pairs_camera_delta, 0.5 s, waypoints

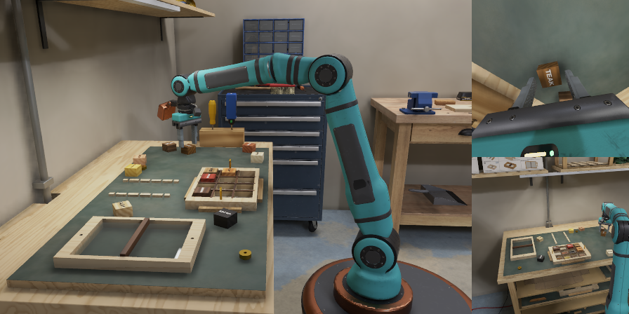R -188 -57 1571, 1 96 29, -67 22 -71, 58. Base. Camera 466, -1 -96 -29

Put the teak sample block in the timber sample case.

position x=+0 y=+10 z=+3 rotation rx=+0.0 ry=+0.5 rz=+0.2
